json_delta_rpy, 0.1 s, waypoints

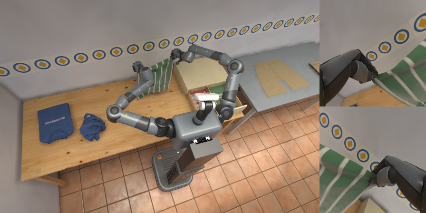R 699 -73 1285, 32 8 -94, 92 23 33, 0, tips 16 40 125, 24 55 126, 6 55 127, -13 48 121. L 628 239 1291, 34 8 -94, -91 -22 -35, 0, tips 13 -43 123, 23 -45 123, 6 -52 126, -13 -48 121. Base. Camera -298 420 2379, 45 -20 -87, -28 -96 8

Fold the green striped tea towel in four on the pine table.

{"right": {"position": {"x": -28.1, "y": -7.8, "z": -29.1}, "rotation": {"roll": -0.8, "pitch": 1.4, "yaw": 0.0}, "thumb": {"thumb_x": 5.9, "thumb_y": 41.8, "thumb_z": -21.3}, "index": {"index_x": -2.2, "index_y": -24.6, "index_z": -11.6}, "middle": {"middle_x": 0.0, "middle_y": -16.1, "middle_z": -8.4}, "ring": {"ring_x": -0.5, "ring_y": 0.9, "ring_z": -0.1}}, "left": {"position": {"x": -27.6, "y": -5.8, "z": -28.8}, "rotation": {"roll": 0.2, "pitch": -0.7, "yaw": 0.0}, "thumb": {"thumb_x": 8.1, "thumb_y": -32.4, "thumb_z": -17.7}, "index": {"index_x": -1.7, "index_y": 18.0, "index_z": -10.6}, "middle": {"middle_x": 0.0, "middle_y": 13.3, "middle_z": -7.1}, "ring": {"ring_x": -0.5, "ring_y": -0.4, "ring_z": 0.0}}}
